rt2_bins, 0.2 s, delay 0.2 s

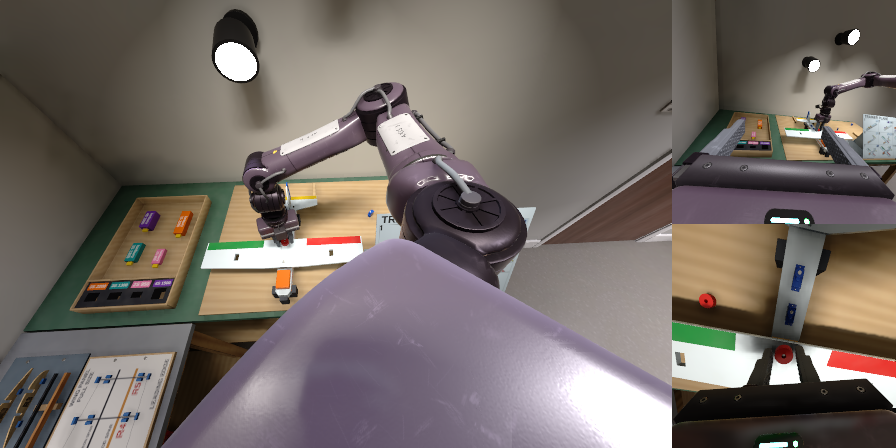R 452 -256 100, 0 0 -100, -56 -83 0, 32. L 449 398 402, 48 -88 -7, -87 -48 11, 110. Base. Head -53 55. Camera 98 -57 728, 34 -46 -82, -80 -60 0

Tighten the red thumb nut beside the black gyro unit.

0 128 127 128 128 128 212 181 128 128 128 128 128 128 0 128 128 128 128 128
